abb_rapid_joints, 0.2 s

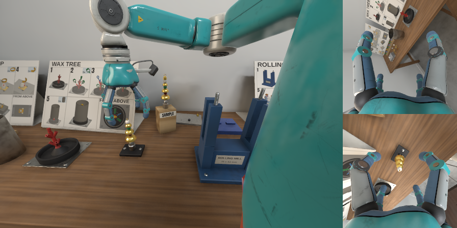R joints 60 58 -54 113 -99 96 134, 418 -241 146, 0 1 -100, -36 93 1, 100, tips 0 -57 123, 57 0 123, 0 57 123, -57 0 123. L joints 20 86 0 144 -99 51 -92, 387 241 323, 62 -54 -57, -78 -49 -38, 126, tips 0 73 123, 73 0 123, 0 -73 123, -73 0 123. Torso joints 444. Base. Head -53 26. Camera 132 -73 288, 55 -71 -44, -79 -61 0
T_ROB_R: MoveAbsJ [60.2,57.7,-54.3,113.3,-98.7,95.7,133.6], vmax, fine, tool0;
T_ROB_R: g_MoveTo 100.2;
T_ROB_R: Set_thumb [0.0,-57.0,123.0];
T_ROB_R: Set_index [57.4,0.0,123.4];
T_ROB_R: Set_middle [0.0,56.6,123.3];
T_ROB_R: Set_ring [-57.2,0.0,123.3];
T_ROB_L: MoveAbsJ [19.7,86.3,0.1,143.8,-98.9,51.3,-91.5], vmax, fine, tool0;
T_ROB_L: g_MoveTo 126.1;
T_ROB_L: Set_thumb [0.0,72.7,123.1];
T_ROB_L: Set_index [72.8,0.0,123.1];
T_ROB_L: Set_middle [0.0,-72.8,123.1];
T_ROB_L: Set_ring [-72.8,0.0,123.1];
Set_torso [444.3];
Set_base [0.0,0.0,0.0];
Set_head [-52.6,26.0];

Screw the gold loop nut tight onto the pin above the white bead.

T_ROB_R: MoveAbsJ [62.1,62.2,-51.3,115.3,-93.6,97.9,124.7], vmax, fine, tool0;
T_ROB_R: g_MoveTo 87.1;
T_ROB_R: Set_thumb [0.0,-52.5,123.1];
T_ROB_R: Set_index [45.9,0.0,123.4];
T_ROB_R: Set_middle [0.0,45.1,123.3];
T_ROB_R: Set_ring [-45.7,0.0,123.3];
